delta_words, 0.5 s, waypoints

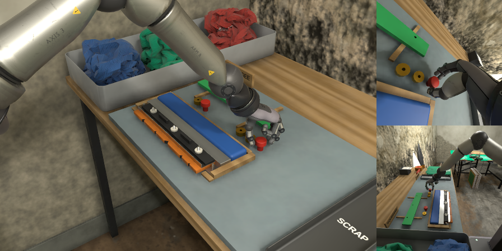R 156 534 712, 0 100 0, 97 0 25, 32, tips 12 16 105, 20 61 106, 5 61 105, -8 35 48. Base. Camera 582, -2 57 82, 100 3 0

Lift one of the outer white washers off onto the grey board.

R up 28 cw 1 open 5t501498500i500503500m500503500r500498507 B500500500
